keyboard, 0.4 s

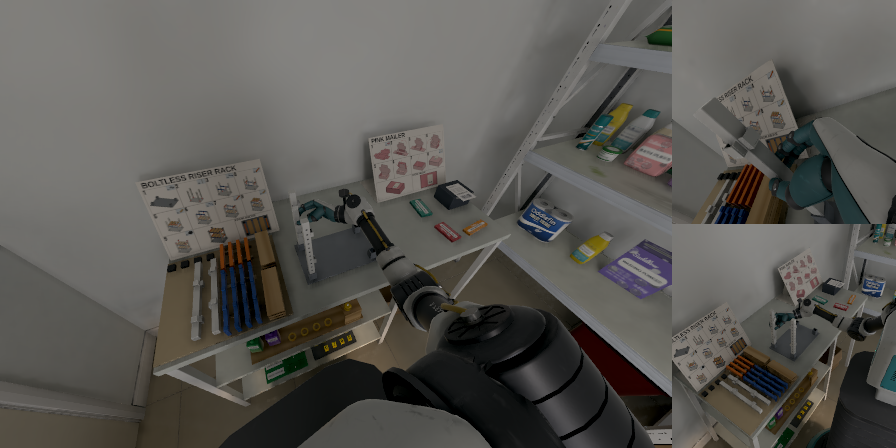R -131 545 563, -89 32 -34, -36 1 93, 18, tips 15 29 125, 24 61 126, 7 62 125, -10 43 56, -22 42 51. Base. Camera 712, 0 71 70, 100 0 0

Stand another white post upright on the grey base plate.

> d26 r13 w11 q1 z11 thumb 0 -3 0 index 0 7 0 middle 0 6 0 ring 0 -2 7 little 0 -2 5
